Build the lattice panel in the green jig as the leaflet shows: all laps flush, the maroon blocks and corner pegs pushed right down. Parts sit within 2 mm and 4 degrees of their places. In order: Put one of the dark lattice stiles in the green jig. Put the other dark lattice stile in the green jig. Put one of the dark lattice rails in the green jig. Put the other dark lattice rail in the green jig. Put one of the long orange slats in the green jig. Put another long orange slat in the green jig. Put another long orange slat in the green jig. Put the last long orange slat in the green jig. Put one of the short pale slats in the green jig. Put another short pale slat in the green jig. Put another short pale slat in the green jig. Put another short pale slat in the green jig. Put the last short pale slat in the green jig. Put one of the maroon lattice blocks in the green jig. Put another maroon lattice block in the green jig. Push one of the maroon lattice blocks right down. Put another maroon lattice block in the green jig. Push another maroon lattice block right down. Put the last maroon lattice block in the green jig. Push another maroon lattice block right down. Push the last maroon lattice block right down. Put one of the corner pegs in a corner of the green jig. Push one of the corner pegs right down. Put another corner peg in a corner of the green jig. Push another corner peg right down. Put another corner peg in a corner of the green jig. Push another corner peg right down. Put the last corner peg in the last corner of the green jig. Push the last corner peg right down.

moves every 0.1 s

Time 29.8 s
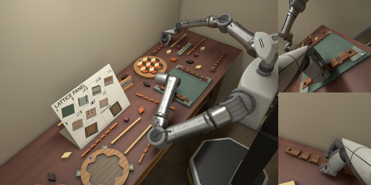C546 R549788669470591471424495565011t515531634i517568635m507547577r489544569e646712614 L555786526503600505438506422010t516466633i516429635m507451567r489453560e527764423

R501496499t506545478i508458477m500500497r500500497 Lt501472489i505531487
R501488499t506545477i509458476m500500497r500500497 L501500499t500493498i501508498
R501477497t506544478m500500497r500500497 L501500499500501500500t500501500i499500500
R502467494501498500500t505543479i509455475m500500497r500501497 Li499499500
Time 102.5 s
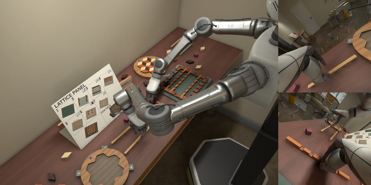C546 R523788512498600495450495413003t516538635i517566636m507547580r489544571e600692569 L499779440504600497422505562015t515471634i517427635m507454580r489457571e524691397

R502501500t501505500i501493500
R501500500t501507497i502491497
R501500500t503525489i505474488m500500497r500500498
Rt505539478i508461476r500500497
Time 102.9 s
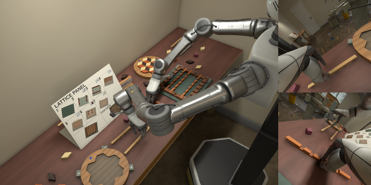C546 R523788512498600495450495413000t517540634i517562636m507547580r489544571e600693569 L499779440504600497422505562015t515471634i517427635m507454580r489457571e524691397

R502497500t506544474i509458473m500500496r500500497
R502489500t506543475m500500497r500500497
R502479501t506543475m500500497r500500497
R504471502500502500500t505541476m500500497r500500497
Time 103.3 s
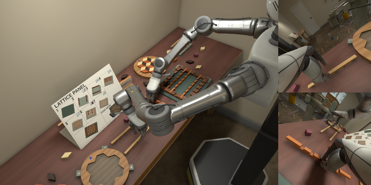C546 R523784512498600496450495413000t517542633i517563635m507547575r489544566e600689570 L499779440504600497422505562015t515471634i517427635m507454580r489457571e524691397

R507468504500505500500t505541476m500500497r500501497
R513475507500509500500t505541476m500500497r500501497
R518485510500513500500t505541476m500500497r500501497
R521493513500516500500t505541476m500500497r500501497
